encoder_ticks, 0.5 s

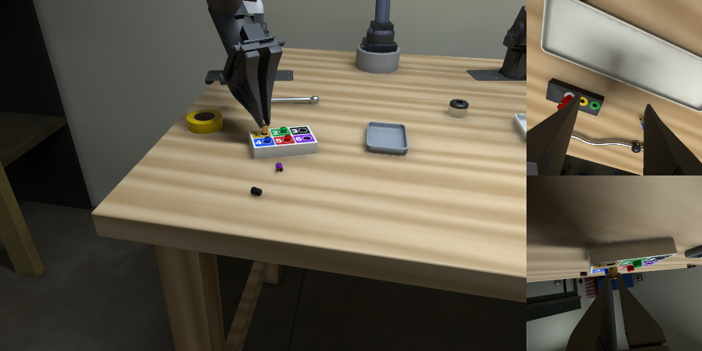R joints -3 -12 146 -1 64 -22, 387 -258 42, 67 40 -62, -50 86 1, 9. L joints -1 21 81 74 87 -1, 399 296 112, 7 -5 -100, 2 100 -5, 75. Camera 1003 -233 331, -84 -4 -54, -3 100 -1
2013,1916,3711,2040,2780,1800,9,2042,2284,2974,2889,3040,2034,75

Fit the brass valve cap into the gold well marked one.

2012,1931,3722,2019,2778,1798,6,2042,2284,2974,2889,3040,2034,75
